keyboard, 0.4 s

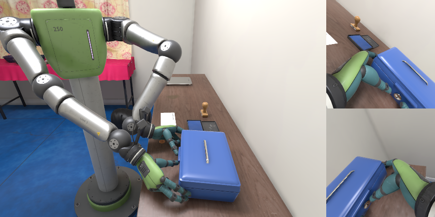R 47 447 379, 83 51 20, 18 10 -98, 96, tips 16 -12 123, 23 103 125, 7 106 125, -10 40 67, -21 39 60. L 80 448 536, 70 39 -60, -64 -4 -77, 96, tips 15 12 123, 23 -106 124, 7 -106 126, -10 -40 66, -21 -39 60. Camera 481, -1 47 88, 100 1 0

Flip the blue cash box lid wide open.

R> a2 r1 w4 q2 x8 index 1 0 0 L> a8 s4 q1 x3
